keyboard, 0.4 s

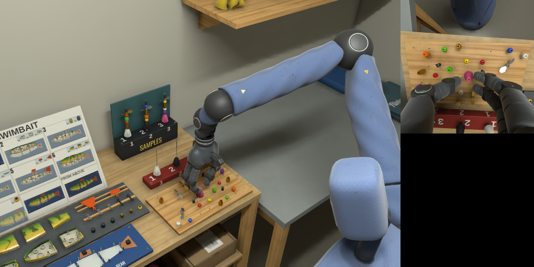R 54 991 1071, 0 100 0, -78 0 -63, 24, tips 0 -24 177, 15 23 178, -15 23 178. Base. Camera 1937, 3 59 81, 100 -5 0

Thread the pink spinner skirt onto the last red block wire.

> f4
